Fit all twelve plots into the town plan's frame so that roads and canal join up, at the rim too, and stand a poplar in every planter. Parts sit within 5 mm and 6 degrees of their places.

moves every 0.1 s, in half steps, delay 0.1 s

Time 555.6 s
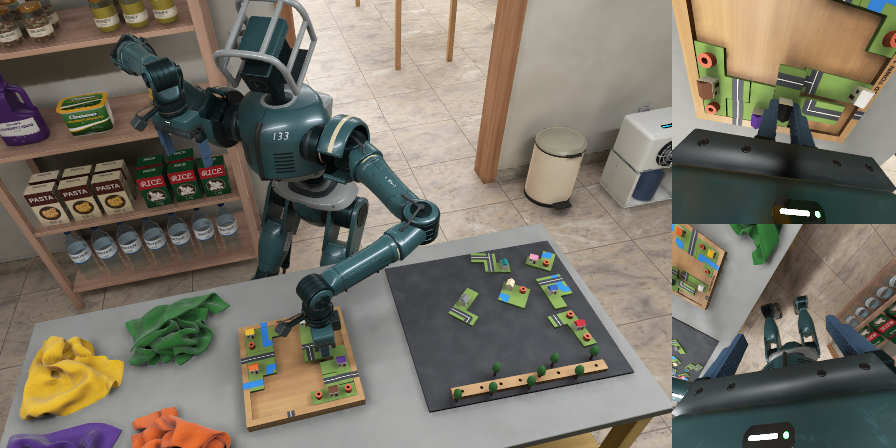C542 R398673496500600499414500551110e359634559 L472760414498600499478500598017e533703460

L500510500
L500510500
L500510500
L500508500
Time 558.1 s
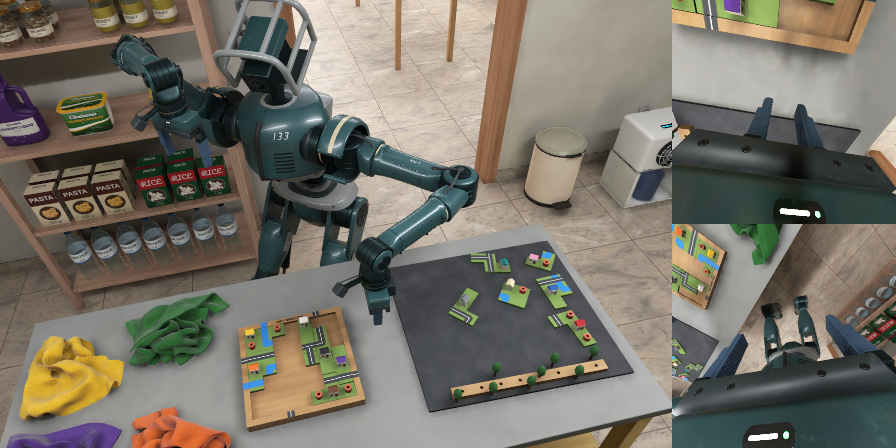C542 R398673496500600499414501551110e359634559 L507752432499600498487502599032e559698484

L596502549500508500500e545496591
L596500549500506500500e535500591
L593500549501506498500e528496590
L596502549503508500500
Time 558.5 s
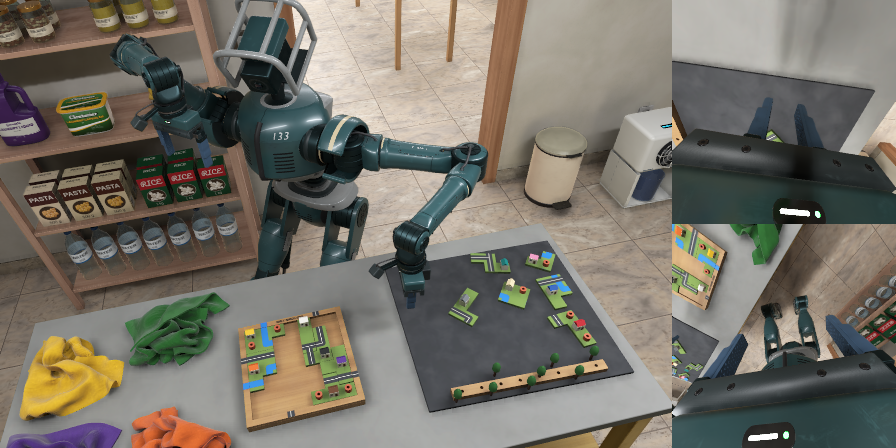C542 R398673496500600499414501551110e359634559 L529752443500600498492502600032e569697505

L594500548502508501500
L596500549500508500500
L596500549500508500500e503498580
L594500548500508500500e499504572
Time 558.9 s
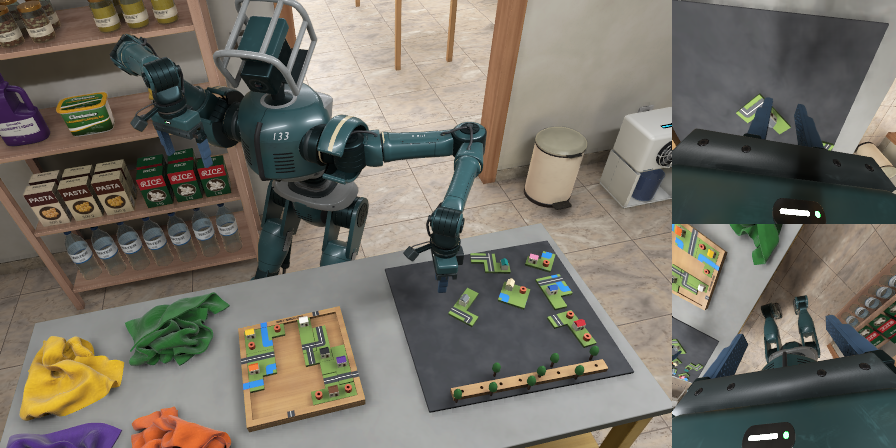C542 R398673497500600499414501551110e359634559 L550752454500600498499502600032e572695525

L594502548500508500500e495500566
L596502549501506498500e493496562
L596500549500506497500e492500551
L594500545498508499500e492500541
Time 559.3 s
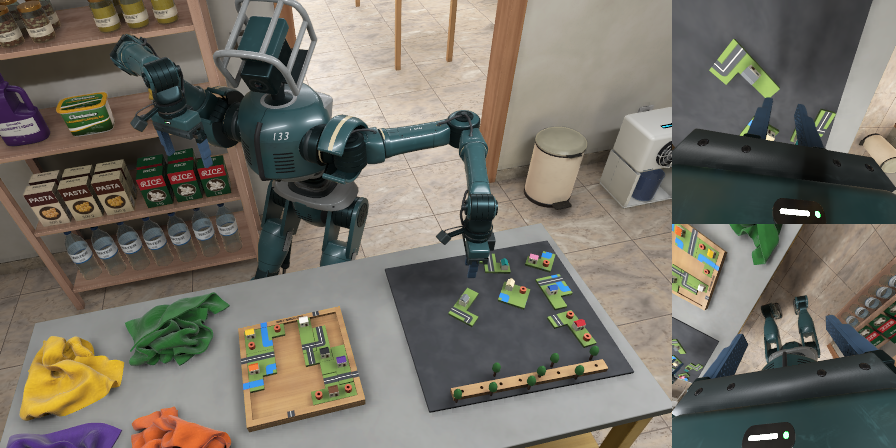C542 R398673496500600499414501551110e359635559 L572752465501600498504502600032e571695540

L588502543500508500500e492498534
L579502538500506500500e495504524
L565510531
L551522525501502498500
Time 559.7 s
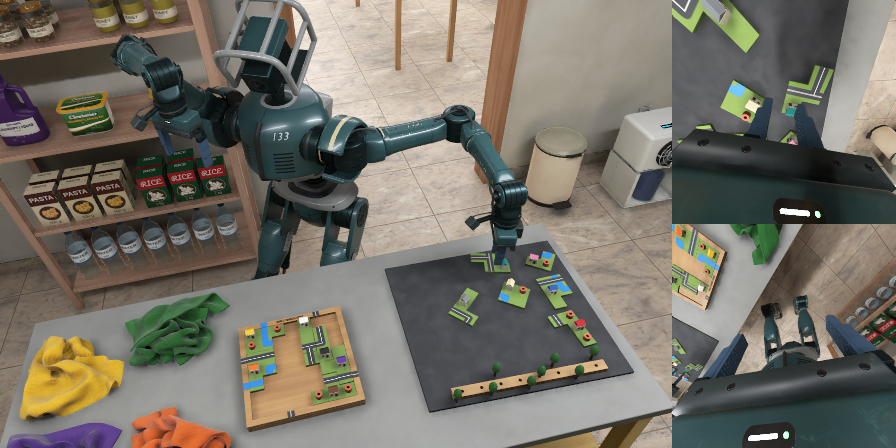C542 R398673496500600499414501551110e359635559 L590752474501600497509503600032e570695548

L532530517
L516530509
L505520504
hold
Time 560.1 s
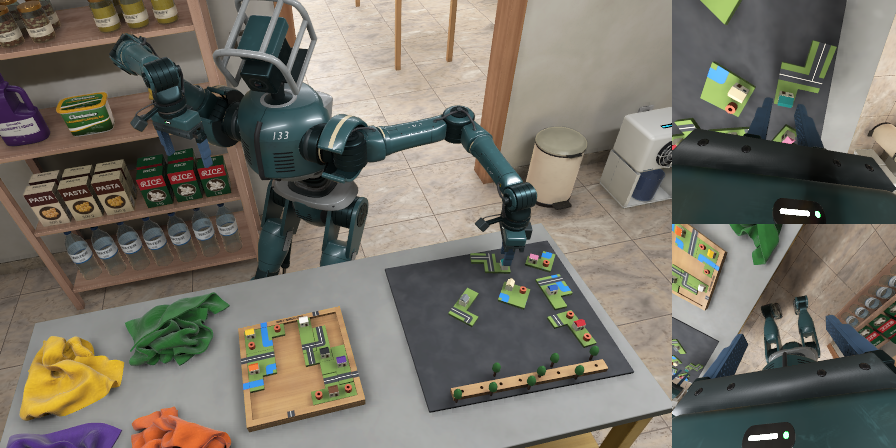C542 R398673496500600499414500551110e359634559 L596758478502600498510502600032e570697549

hold
hold
L500510500
L500520503499500502500
L500526503
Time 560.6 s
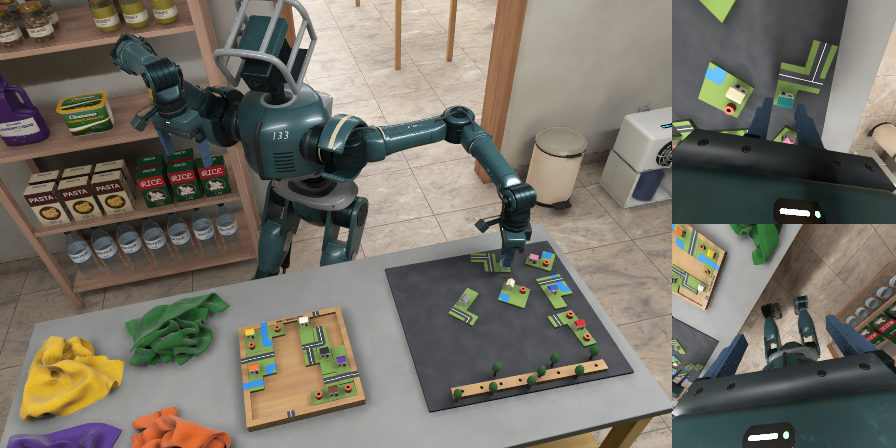C542 R398673497500600499414501551110e359634559 L596759478502600498509502600032e570697549

L499528502
L498522499e500512500
L500516500e499516502
Le500508500
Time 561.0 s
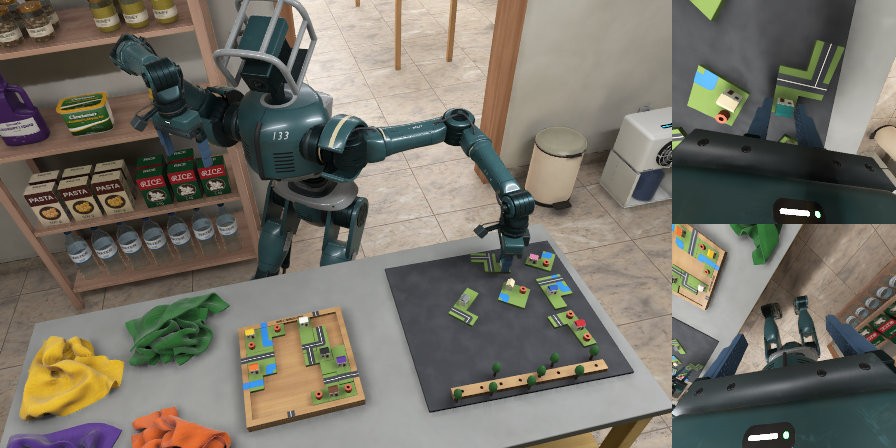C542 R398673496500600499414501551110e359634559 L596765478501600497509502600032e570699549

hold
hold
L500500500500500500468
L500500500
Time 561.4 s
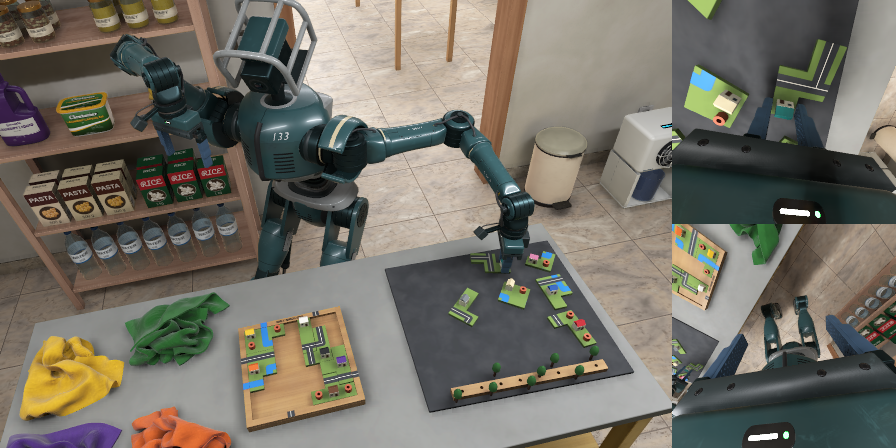C542 R398673496500600499414501551110e359635559 L596766478501600498509502600032e569700549

hold
hold
hold
hold
L500484500
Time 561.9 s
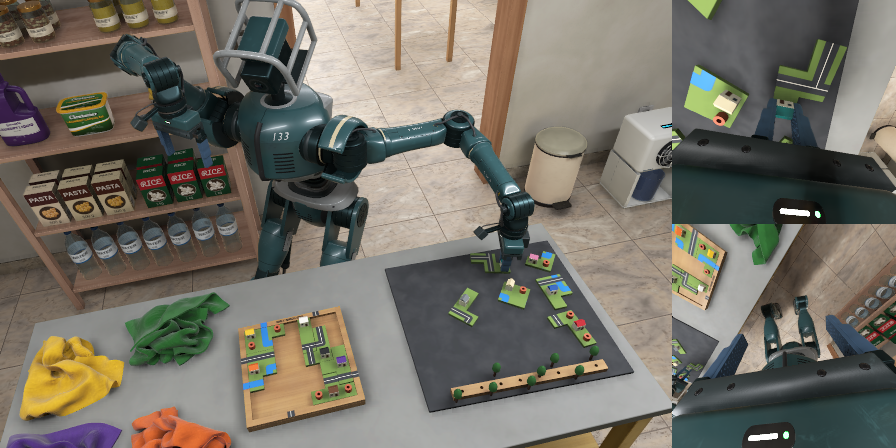C542 R398673496500600499414500551110e359635559 L596766478501600498509502600021e569700549

L500466500
L498450499
L492438494500502500500
L467440478500506500500e503484490
